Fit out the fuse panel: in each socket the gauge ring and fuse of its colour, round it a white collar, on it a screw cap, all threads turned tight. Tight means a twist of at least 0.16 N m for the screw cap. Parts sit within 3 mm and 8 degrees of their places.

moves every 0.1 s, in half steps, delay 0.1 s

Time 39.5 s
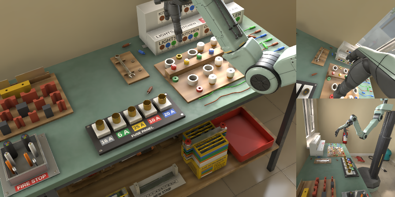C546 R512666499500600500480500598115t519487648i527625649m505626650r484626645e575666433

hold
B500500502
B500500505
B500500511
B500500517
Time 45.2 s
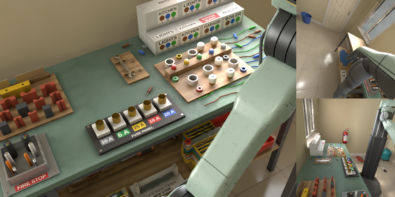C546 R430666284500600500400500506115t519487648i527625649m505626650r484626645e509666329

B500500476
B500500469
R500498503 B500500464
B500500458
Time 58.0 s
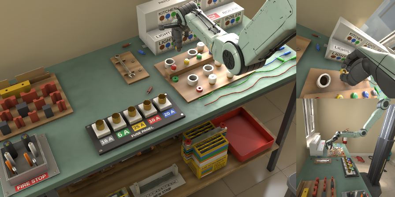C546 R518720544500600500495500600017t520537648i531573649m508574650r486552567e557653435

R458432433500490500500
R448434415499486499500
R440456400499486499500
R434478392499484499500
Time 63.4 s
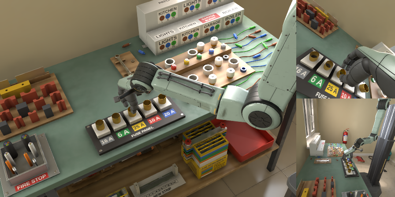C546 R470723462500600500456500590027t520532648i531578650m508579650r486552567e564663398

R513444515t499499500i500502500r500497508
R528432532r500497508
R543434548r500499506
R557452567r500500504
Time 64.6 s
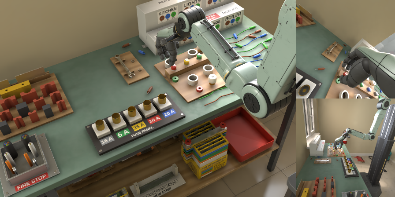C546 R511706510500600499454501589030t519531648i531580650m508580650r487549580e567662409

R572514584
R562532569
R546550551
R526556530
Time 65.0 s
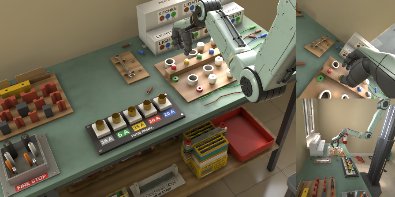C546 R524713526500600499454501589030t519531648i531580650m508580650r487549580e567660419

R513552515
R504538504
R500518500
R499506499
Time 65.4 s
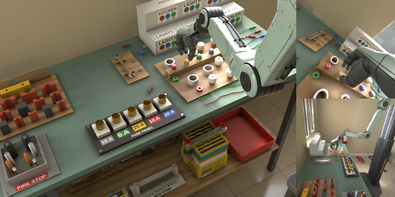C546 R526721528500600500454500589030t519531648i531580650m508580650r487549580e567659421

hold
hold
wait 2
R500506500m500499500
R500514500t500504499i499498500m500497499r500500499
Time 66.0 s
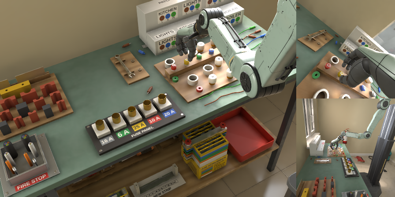C546 R526721528500600500454500589030t519531648i531580650m508580650r487549580e567659421

R500526500t500501500i500499500m500499500r500499500
R500532500t500501500m500499500r500500499
R500528500t500504499i500498499m500498499r500500498
R500518500t500499500i499500500m500501500r500501500
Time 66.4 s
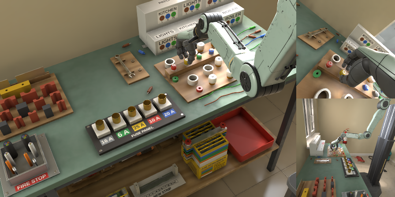C546 R526727528500600500454500589026t519533648i531579650m508579650r487548579e567659421

R500508500t500499501i500501501r500500501
Rt500498501i500501501
hold
hold
Rt500502500i500497500m500499500
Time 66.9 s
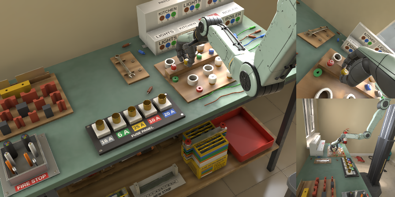C546 R526729528500600500454500589027t519533649i531579650m508580650r487548579e567659421

Rt500505500i500494500m500495500
Rt500505500i500494500
Rt500505500i500494500m500495500
Rt500504500i500494500m500495500
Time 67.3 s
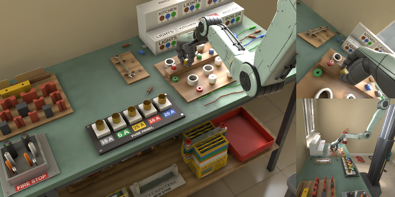C546 R526729528500600500454500589017t519538649i531573650m508575650r487548579e567659421

Rt500499500m500495500
Rt500503499i500498499m500499499
Rt501508498i499498499m500499499r500500498
Rt501513496i499497498m500498498r500500496
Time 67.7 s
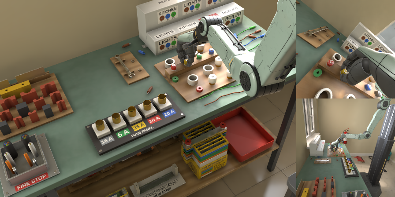C546 R526729528500600500454500589015t519538649i531570650m508573650r487548579e567659421

Rt501511497i499495498m499496498
R500498500i499494498m499495498r500500496
R500492500i499493498r500500497
R500482500r500500497
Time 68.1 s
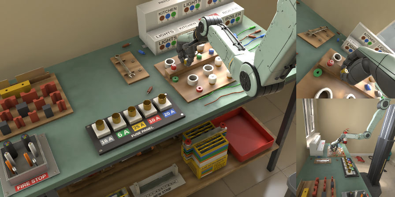C546 R526728528500600500454500589013t519540648i531570650m508573649r487548574e567659421

R500466500r500501497
R500456500
R500462500r500501497
R500476500
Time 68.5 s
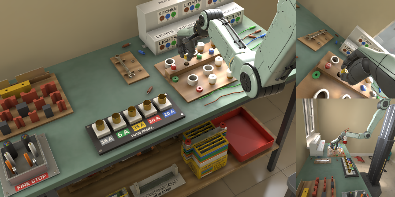C546 R526720528500600500454500589013t519540648i531570650m508573649r487550571e567659420

R500490500r500501497
hold
hold
R500494500r500501499
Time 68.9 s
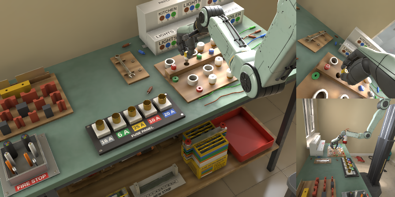C546 R526719528500600500454500589013t519540648i531570650m508573649r486551568e567659420

R497484497
R490464488
R479446475
R463434457
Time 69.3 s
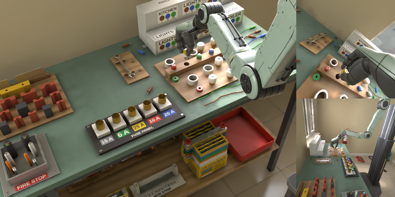C546 R524712525500600500454500589013t519540648i531570650m508573649r486551567e567660418

R446432441
R432446426
R424464415
R419484408
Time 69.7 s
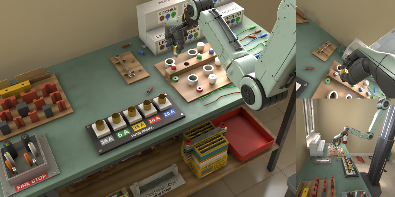C546 R510700509501600501455500589013t519540648i531570650m508573649r486551567e566662410

R418496407
R419500408
R418500409499500501500
R418500409
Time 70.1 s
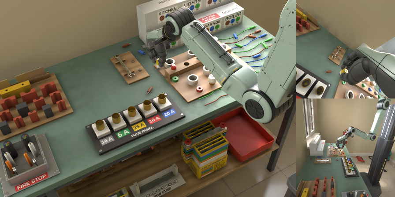C546 R493699489500600501455499589013t519540648i531570650m508573649r486551567e566663402

R419502408
R425506413
R431514422497502500500
R443530438
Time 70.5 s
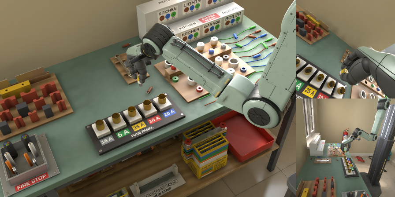C546 R476701469501600500456500590013t519540648i531570650m508573649r486551567e564663399

R457546455499500501500
R475554471
R488550483
R497534494
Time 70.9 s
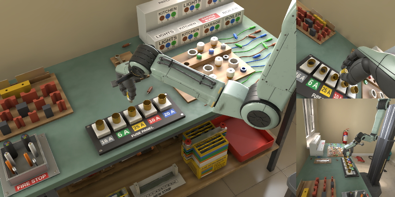C546 R470711462501600500456500590013t519540648i531570650m508573649r486551567e564663398

R500516500
R500506500
R500502500
hold
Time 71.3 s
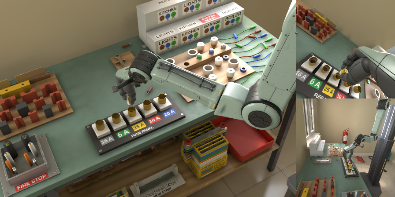C546 R470714461500600500456500590013t519540648i531570650m508573649r486551567e564663398

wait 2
R500504500
R500508500
R503516500
R503522500
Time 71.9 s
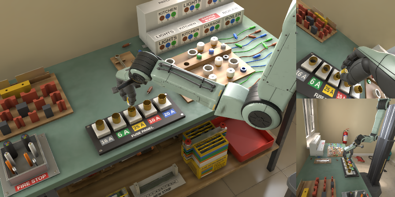C546 R470716461500600500456500590013t519540648i531570650m508573649r486551567e564663398

R501526499
R500526500
R500526500
R500524500
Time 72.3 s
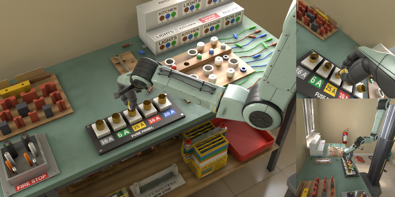C546 R470722461500600500456500590013t519540648i531570650m508573649r486551567e564663398

R500518500
R500512500
hold
hold
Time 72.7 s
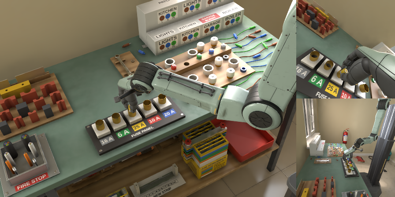C546 R470725461500600500456500590013t519540648i531570650m508573649r486551567e564663398

hold
hold
Rt500505499i499497499m500497499
Rt500501500i500499500m500499500
Rt500499500i500501500m500501500
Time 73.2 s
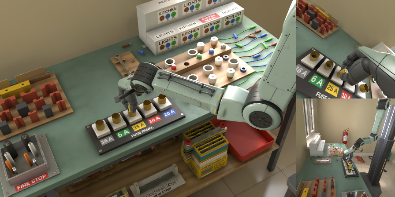C546 R470724461500600500456500590014t519539649i531570650m508573650r486551567e564663398

Ri500501500
Rt500499500i500501500m500501500
R500498500500502500500i500502500m500502500
R500494500500500500500t500495500i500506500m500506500r500500501
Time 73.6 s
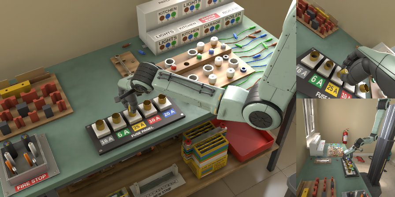C546 R470724461500600500456500590017t519537649i531572650m508575650r486551567e564663398

R500484500t500492500i500511500m500509500r500498506
R506462503500496500500t500489500i500512500m500510500r500497508
R512440508500494500500t501489500i500512500m500510500r500497508
R528432520500488500500t501491500i500509500m500508500r500499506
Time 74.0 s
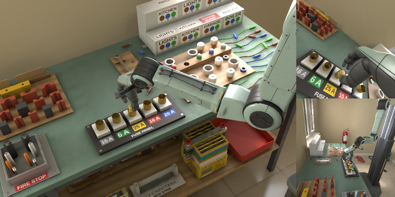C546 R471716462500600500454500589041t519526649i531586650m508587650r487548575e565663397

R544436532500482500500t500495500m500504500r500500504
R562458545500474500500t500498500
R573478554500468500500r500500502
R576490557500466500500r500500501
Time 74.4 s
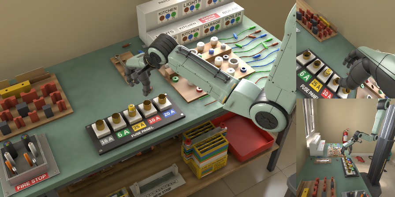C546 R483706472499600500438500578050t520521649i531591650m508591650r487548579e571663396

R577498555499466499500
R575500554500466497500
R576500557501466499500
R577500558501466499500
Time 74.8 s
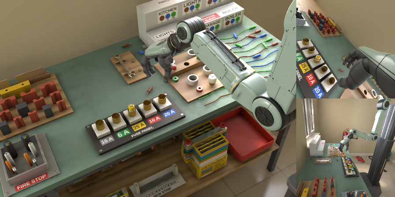C546 R500706484500600500419500559051t520521649i531591650m508591650r487548580e571663398

R581502560500464500500
R586502564500462500500
R593500568501460499500
R597500572500456497500
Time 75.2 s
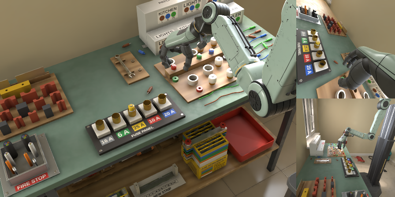C546 R519706499499600500406499533051t520521649i531591650m508591650r487548580e570662411

R600502574500456497500
R599506573500456497500
R590518565500460497500
R571534553500468497500
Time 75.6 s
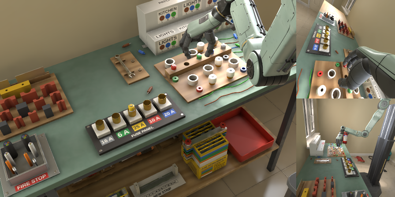C546 R540708515499600500400499501051t520521649i531591650m508591650r487548580e574655434

R552548538501476499500
R530554523501486499500
R516550512500494497500
R506534503
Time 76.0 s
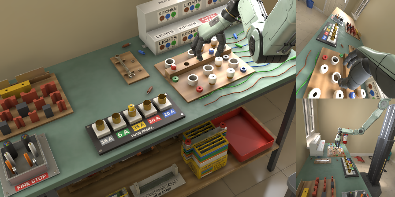C546 R548719521500600499401500489051t520521649i531591650m508591650r487548580e576649445

R501516501
R500506500
hold
hold
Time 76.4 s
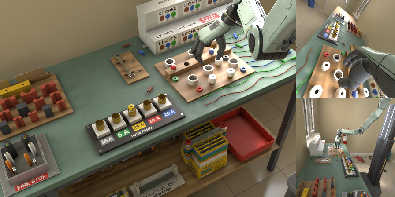C546 R549722521500600500401500489051t520521649i531591650m508591650r487548580e576649446

hold
hold
R499506499
R499514499
R500526500500498500500
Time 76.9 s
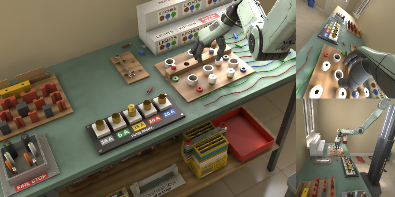C546 R548723521500600500401500489051t520521649i531591650m508591650r487548580e576649446

R499534501
R499540501
R499540499
R501528499
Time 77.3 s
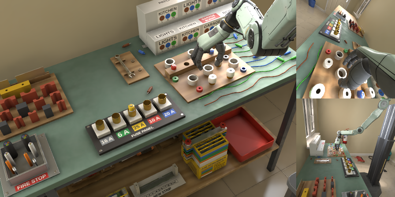C546 R548732521500600499401500488051t520521649i531591650m508591650r487548580e576646449

R500516500
hold
hold
hold
